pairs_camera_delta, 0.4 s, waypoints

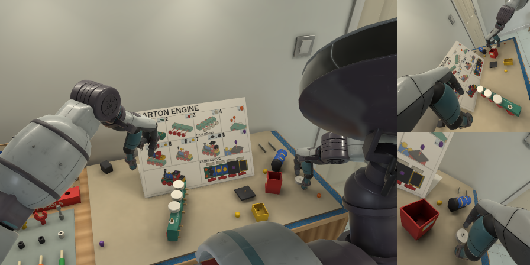R 381 169 1174, -1 83 55, -8 -55 83, 33, tips 21 21 153, 21 95 155, 9 54 92. L -161 69 902, -5 84 55, -54 44 -72, 35, tips 21 -20 153, 21 -96 154, 9 -55 92. Base. Camera 822, 2 -83 -56

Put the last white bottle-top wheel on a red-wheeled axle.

R: grip=-12 thumb thumb_x=+0 thumb_y=+8 thumb_z=+0 index index_x=+1 index_y=-8 index_z=+0 middle middle_x=+0 middle_y=+1 middle_z=+0 | L: position x=+0 y=+0 z=+0 index index_x=+0 index_y=+0 index_z=+0 middle middle_x=+0 middle_y=+0 middle_z=+0 | base forward=+0 left=+0 turn_left=+0.0
